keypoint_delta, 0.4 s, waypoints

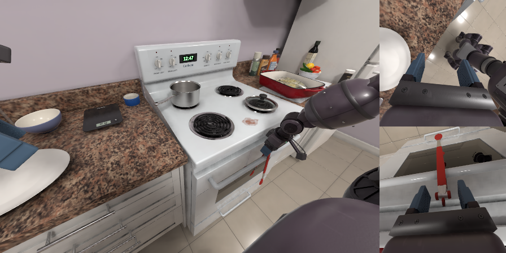R 377 472 435, -8 98 15, -86 1 -51, 60. L -283 154 150, 26 93 27, 83 -7 -56, 72. Camera 1307, 0 61 79, 100 0 0

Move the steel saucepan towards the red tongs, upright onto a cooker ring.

R498360502483498515513504480 L500500499
